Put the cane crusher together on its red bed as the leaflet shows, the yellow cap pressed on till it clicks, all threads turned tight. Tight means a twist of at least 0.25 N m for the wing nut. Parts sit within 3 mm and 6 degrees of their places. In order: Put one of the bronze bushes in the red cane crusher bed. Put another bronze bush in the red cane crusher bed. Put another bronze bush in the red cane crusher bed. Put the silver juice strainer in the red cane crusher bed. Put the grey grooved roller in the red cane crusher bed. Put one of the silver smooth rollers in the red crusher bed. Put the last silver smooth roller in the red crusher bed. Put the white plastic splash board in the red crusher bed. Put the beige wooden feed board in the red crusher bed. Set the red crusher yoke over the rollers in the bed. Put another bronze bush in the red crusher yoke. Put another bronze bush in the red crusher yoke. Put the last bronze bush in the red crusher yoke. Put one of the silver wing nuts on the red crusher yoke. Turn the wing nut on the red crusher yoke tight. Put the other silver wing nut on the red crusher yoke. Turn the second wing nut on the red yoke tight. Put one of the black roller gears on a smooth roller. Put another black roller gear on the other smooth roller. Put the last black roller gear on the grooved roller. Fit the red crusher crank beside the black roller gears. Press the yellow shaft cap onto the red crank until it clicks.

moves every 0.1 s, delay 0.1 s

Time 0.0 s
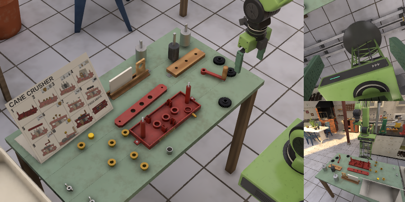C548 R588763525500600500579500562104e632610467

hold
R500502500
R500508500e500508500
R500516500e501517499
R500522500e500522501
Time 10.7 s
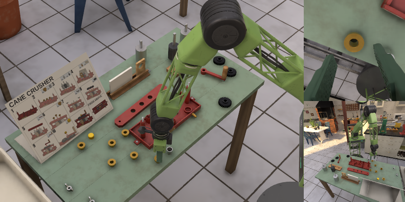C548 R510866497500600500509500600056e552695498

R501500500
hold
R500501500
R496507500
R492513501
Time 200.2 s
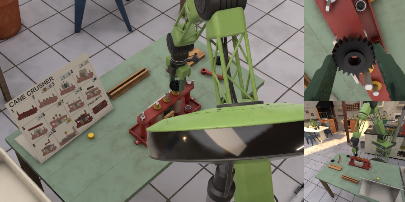C548 R528833563500600500559501419055e548674502

hold
hold
hold
hold
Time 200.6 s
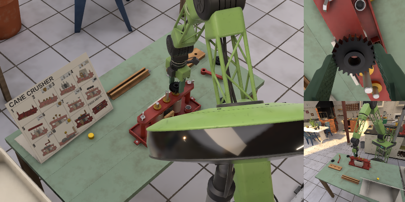C548 R528834563499600500559501419055e548675502

R500500501
R500502501500499499500
R500504501
R499505500
R500505500
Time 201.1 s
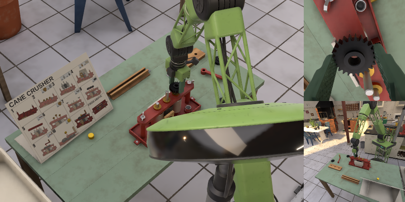C548 R527836564500600500560500420055e547676503

R500505500
R500505500
R500505500
R500505500
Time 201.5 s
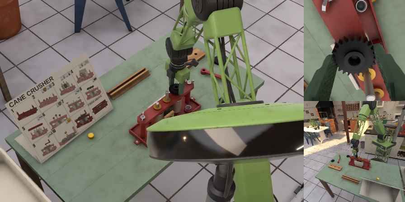C548 R527838564500600500560500420055e546677505

R500505500
R500504500
R500504500
R500504500
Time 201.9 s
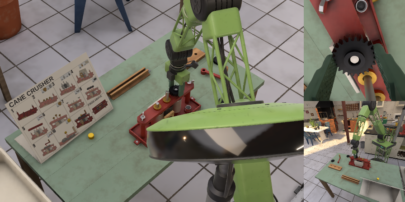C548 R527841564500600500560500420055e546679506

hold
hold
R500501500500500500511
hold
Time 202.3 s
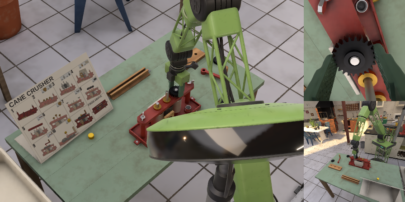C548 R527842564500600500560500420055e546679507

hold
hold
R500496499
R500487500
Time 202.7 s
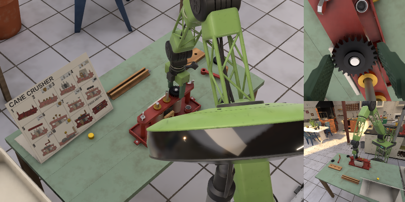C548 R527842564500600500560500420066e546679507

R501478502500500500513
R504473506500499500500
R509474512
R515480520500498500500
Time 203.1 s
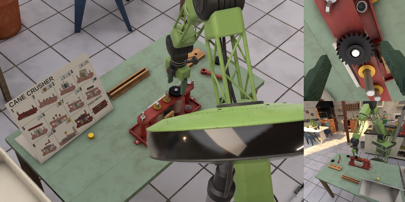C548 R528834565500600500560500420079e548675502

R520490529500497500500
R525502538499496500500
R529509543499495500500
R530514543500495500500
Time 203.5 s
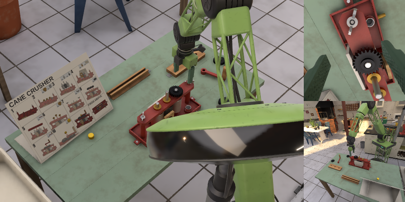C548 R536829577500600500564500423079e554676506

R530517542501496500500
R530519543501496500500
R530519544501495500500
R529519543501495500500
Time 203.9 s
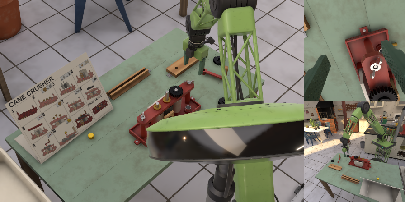C548 R551837598500600500570500428079e564690522

R529519542500496500500
R529519543500496500500
R529519543501495500500
R530519542501495500500
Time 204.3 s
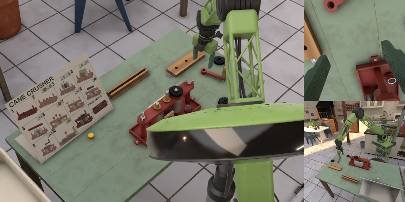C548 R562844615500600499574500432079e569701532

R530519543501495500500
R529520543501496499500
R528522541501496499500
R527525540501496500500
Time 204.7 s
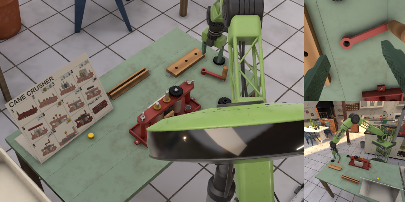C548 R575852634500600499578500438079e577716544

R525527535501496500500
R517526524
R509520514501499500500
R503510506500499500500
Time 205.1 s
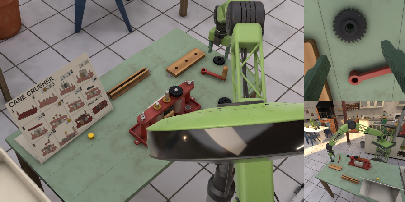C548 R585863648500600500582500442079e584734553

hold
hold
hold
R504507506
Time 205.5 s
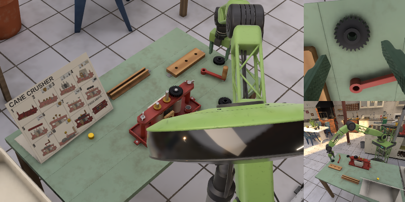C548 R586865650500600500582500443079e584737555

R508514511501500500500
R507521509
R503521504
R501518501
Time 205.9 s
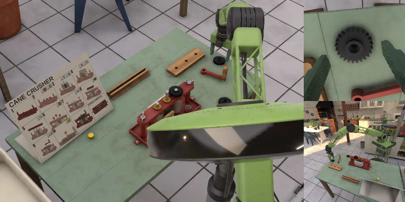C548 R588871653500600500582500443079e586742557

R500515501
R500507500
hold
hold
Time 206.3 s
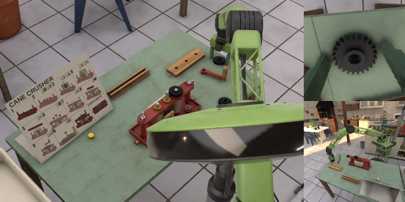C548 R588877653500600500582500443079e586747559

R500500500500500500464
hold
hold
hold
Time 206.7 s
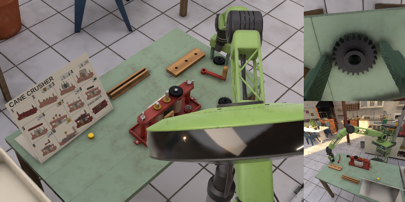C548 R588877653500600500582500443062e586747559

hold
hold
hold
hold
R500489499
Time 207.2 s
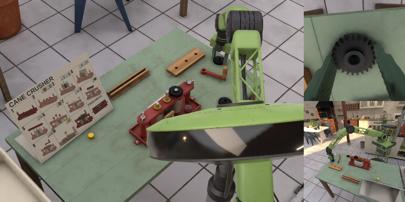C548 R588877653500600501582500443055e586747559

R498478498
R494467492
R489463486500499500500
R483462477
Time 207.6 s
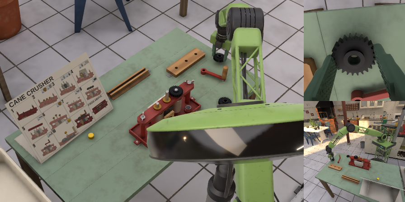C548 R587869652500600501582500443055e585740556

R477465470499498500500
R473471464499498500500
R471476462500498500500
R470479460500497500500
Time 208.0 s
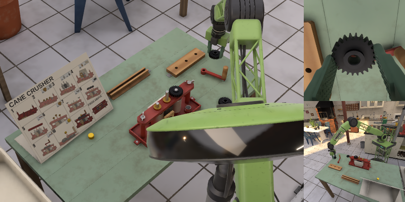C548 R578855639500600501583500445055e579722547

R470481459499497500500
R470482459499498500500
R469482459499498500500
R469482459499498500500
